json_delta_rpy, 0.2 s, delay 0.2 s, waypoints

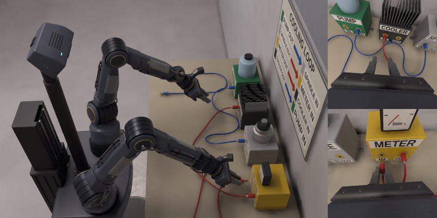R 628 -108 57, 71 -1 -70, 2 -100 3, 15. L 534 300 136, 64 9 -76, 13 -99 0, 32. Base. Camera 405 -969 1386, -4 69 -72, 100 -1 -6

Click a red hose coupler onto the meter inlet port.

{"right": {"position": {"x": 3.3, "y": 0.1, "z": 0.5}, "rotation": {"roll": 0.5, "pitch": 3.1, "yaw": -0.9}, "grip": 0.00}, "left": {"position": {"x": 0.2, "y": 0.0, "z": 0.0}, "rotation": {"roll": -0.1, "pitch": 0.0, "yaw": 0.0}}, "base": {"forward": 0.2, "left": -0.2, "turn_left": 0.0}}
